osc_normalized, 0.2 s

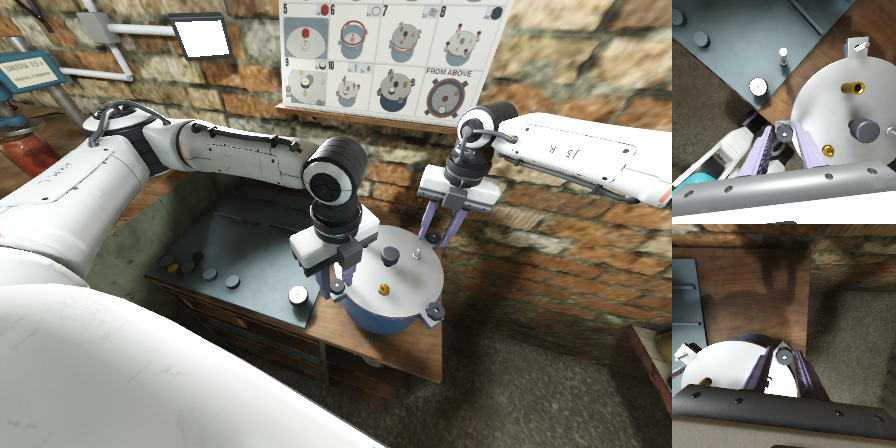R 551 -29 166, 0 0 -100, -1 -100 0, 39. L 341 126 167, 0 0 -100, 85 -53 0, 40. Base. Head 25 46. Camera 143 34 567, 63 29 -72, 42 -91 0

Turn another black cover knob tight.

[0.002, -0.003, -0.001, 0.000, 0.000, 0.576, 0.40, -0.002, 0.002, -0.001, -0.003, -0.005, 0.681, 0.38, 0.000, 0.000, 0.000, 0.000, 0.000]
